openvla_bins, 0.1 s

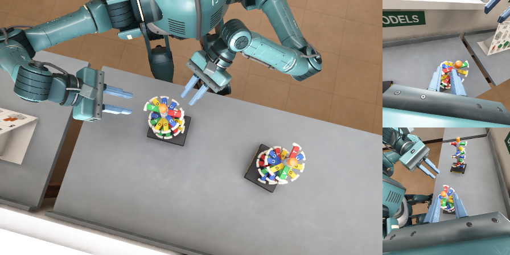R -162 -61 700, 72 13 69, 0 98 -18, 30. L -5 -85 790, -55 66 51, -71 -69 14, 21. Base. Camera 1110, 1 -20 -98

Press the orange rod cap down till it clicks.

128 128 128 128 128 128 69 139 126 129 128 128 128 104 128 128 128
